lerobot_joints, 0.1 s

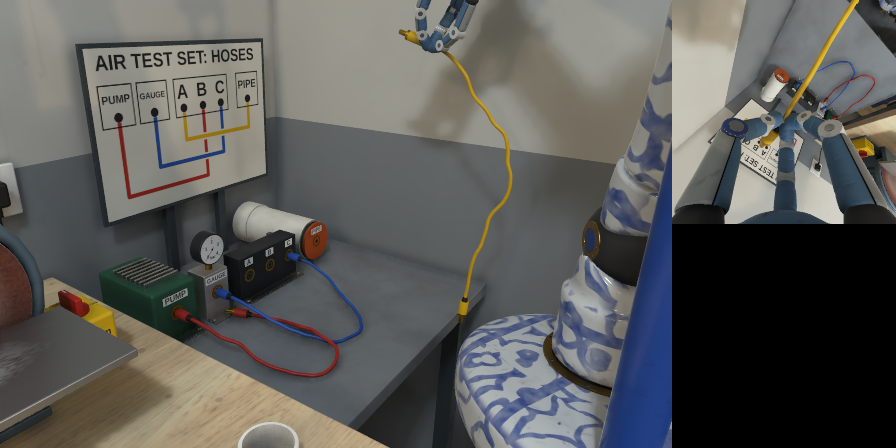R joints 33 -20 24 96 15 74 -130, 422 28 475, 48 4 -87, -46 86 -22, 1, tips 0 -10 146, 6 6 145, -2 6 146. Torso joints 522. Base. Camera -265 607 506, 80 -48 -36, -51 -86 1
{"j1.pos": 33.1, "j2.pos": -20.4, "j3.pos": 24.0, "j4.pos": 96.0, "j5.pos": 14.9, "j6.pos": 74.4, "j7.pos": -129.7, "grip.pos": 0, "thumb_x.pos": 0.0, "thumb_y.pos": -10.5, "thumb_z.pos": 146.4, "index_x.pos": 6.4, "index_y.pos": 5.6, "index_z.pos": 144.6, "middle_x.pos": -2.3, "middle_y.pos": 5.5, "middle_z.pos": 146.4, "t1.pos": 522.0, "forward.pos": 0.0, "left.pos": 0.0, "turn_left.pos": 0.0}

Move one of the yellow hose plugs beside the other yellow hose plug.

{"j1.pos": 34.2, "j2.pos": -18.7, "j3.pos": 24.7, "j4.pos": 89.8, "j5.pos": 14.4, "j6.pos": 78.4, "j7.pos": -127.9, "grip.pos": 34, "thumb_x.pos": 0.0, "thumb_y.pos": 24.4, "thumb_z.pos": 119.5, "index_x.pos": -28.6, "index_y.pos": -16.4, "index_z.pos": 107.6, "middle_x.pos": 33.7, "middle_y.pos": -19.5, "middle_z.pos": 102.4, "t1.pos": 521.9, "forward.pos": 0.0, "left.pos": 0.0, "turn_left.pos": 0.0}
